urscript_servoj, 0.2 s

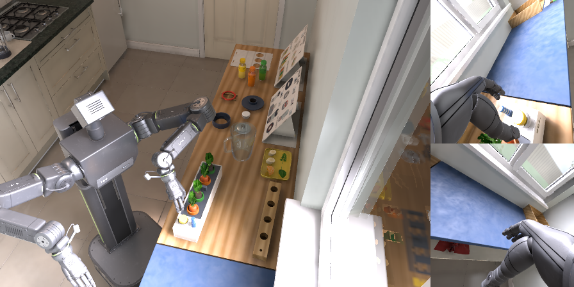R joints -1 113 9 118 -87 54 -144, 468 -362 1111, 0 0 -100, 100 0 0, 81, tips 13 -10 103, 18 89 104, 3 90 105, -11 90 102, -24 88 86. L joints 120 41 -109 133 68 -69 87, 437 74 1059, 2 -2 -100, -98 20 -3, 62, tips 13 -2 104, 20 -77 105, 5 -76 105, -8 -34 55, -18 -33 50. Torso joints 716. Base. Camera 1168 -435 2306, -49 50 -71, 72 69 0
servoj([-0.0159, 1.9718, 0.1485, 2.0563, -1.5218, 0.9444, -2.5065]) # right
rq_move(0) # right
set_thumb([0.013, -0.010, 0.103]) # right
set_index([0.018, 0.089, 0.104]) # right
set_middle([0.003, 0.090, 0.105]) # right
set_ring([-0.011, 0.090, 0.102]) # right
set_little([-0.024, 0.088, 0.086]) # right
servoj([2.0949, 0.7196, -1.9011, 2.3225, 1.1850, -1.2090, 1.5182]) # left
rq_move(60) # left
set_thumb([0.013, -0.002, 0.104]) # left
set_index([0.020, -0.077, 0.105]) # left
set_middle([0.005, -0.076, 0.105]) # left
set_ring([-0.008, -0.034, 0.055]) # left
set_little([-0.018, -0.033, 0.050]) # left
set_torso([0.716])
set_base([0.000, 0.000, 0.0000])

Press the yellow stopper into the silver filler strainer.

servoj([-0.0186, 1.9728, 0.1497, 2.0560, -1.5224, 0.9428, -2.5055]) # right
servoj([2.2218, 0.6957, -1.8773, 2.3189, 1.3393, -1.2160, 1.5014]) # left
rq_move(59) # left
set_little([-0.017, -0.033, 0.050]) # left
set_base([0.000, 0.000, -0.0002])
